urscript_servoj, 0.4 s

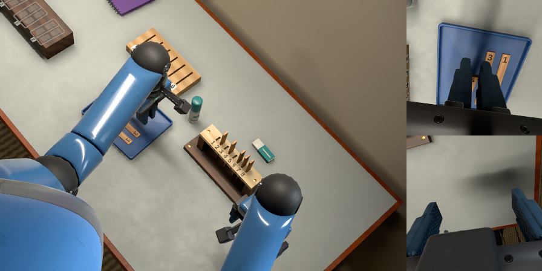R joints -27 24 86 0 -110 27, 519 6 939, 0 0 -100, 0 -100 0, 94. L joints 20 22 72 0 -94 77, 540 383 849, 0 0 -100, -99 -12 0, 13. Torso joints 744. Camera 89 -141 2132, 36 28 -89, 77 -62 12
servoj([-0.4688, 0.4147, 1.4968, -0.0003, -1.9115, 0.4688]) # right
rq_move(0) # right
servoj([0.3474, 0.3865, 1.2582, -0.0024, -1.6485, 1.3483]) # left
rq_move(220) # left
set_torso([0.744])

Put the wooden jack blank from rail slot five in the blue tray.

servoj([0.3209, 0.3897, 1.1198, 0.0018, -1.5109, 1.3753]) # left
rq_move(228) # left
